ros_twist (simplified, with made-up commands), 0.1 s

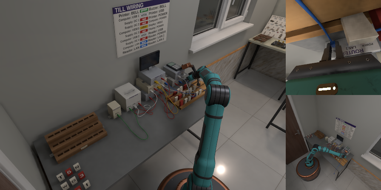R 859 -376 838, 65 20 -73, -29 96 0, 14. Camera -261 519 1807, 71 -29 -64, -38 -93 0

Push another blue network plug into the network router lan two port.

twist: {linear: {x: 0.023, y: 0.004, z: 0.001}, angular: {x: 0.00, y: 0.00, z: 0.00}}
gripper: {position: 0.000}
